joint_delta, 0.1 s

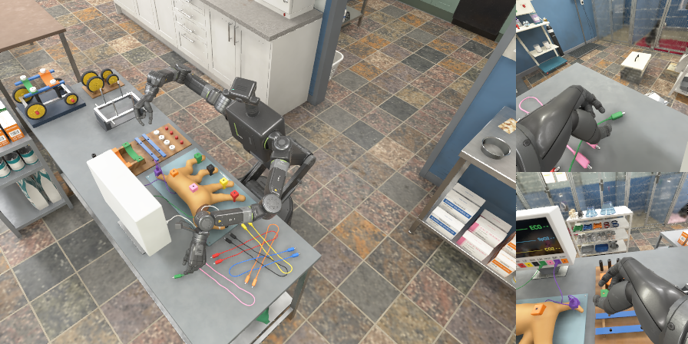R joints 146 80 -100 112 -83 65 -110, 502 -303 253, 23 63 -74, 94 -34 0, 9, tips 14 30 124, 15 64 126, 6 43 74, -10 40 66, -21 39 60. L joints 90 37 -62 64 37 -74 93, 764 352 50, 41 -23 -88, -50 -87 -1, 14, tips 15 -27 124, 15 -67 126, 7 -44 72, -9 -40 64, -21 -40 58. Torso joints 151. Base. Camera 1030 993 1446, -47 -45 -76, -73 68 5

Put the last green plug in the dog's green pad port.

Rt500500500i499500500m500500500r500500500l501500499 L502498501495503499497501t500500500i500501500m499500501r499500501l500500501 B500500500
